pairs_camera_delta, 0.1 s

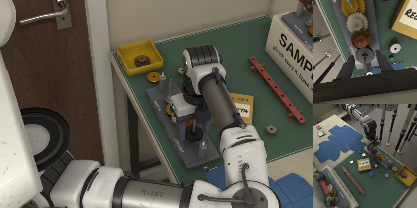R 90 64 1099, 0 68 73, 93 -27 25, 54. Base. Camera 908, 1 -68 -74

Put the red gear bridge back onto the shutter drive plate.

position x=+0 y=-16 z=-18 | base forward=+0 left=+0 turn_left=+0.0
